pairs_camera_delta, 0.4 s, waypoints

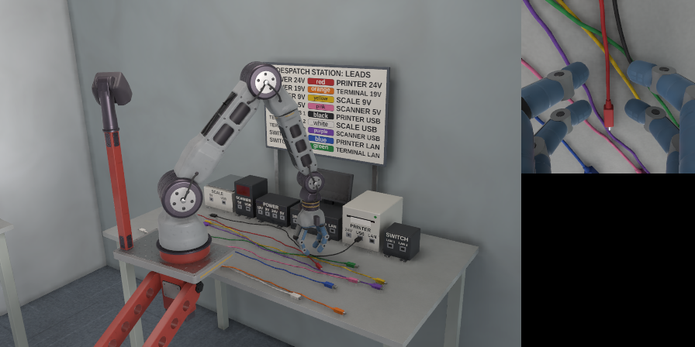R 176 258 1787, 4 95 32, 93 -15 35, 30, tips 18 -23 146, 18 24 147, -18 22 147, -18 -23 147. Base. Camera 1661, -4 -95 -31

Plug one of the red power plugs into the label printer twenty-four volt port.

position x=+14 y=+37 z=-18 rotation rx=+0.0 ry=+0.2 rz=-0.2 grip=-24 thumb thumb_x=+0 thumb_y=+13 thumb_z=-3 index index_x=+0 index_y=-17 index_z=-5 middle middle_x=+0 middle_y=-19 middle_z=-6 ring ring_x=+0 ring_y=+17 ring_z=-5 | base forward=+0 left=+0 turn_left=+0.0
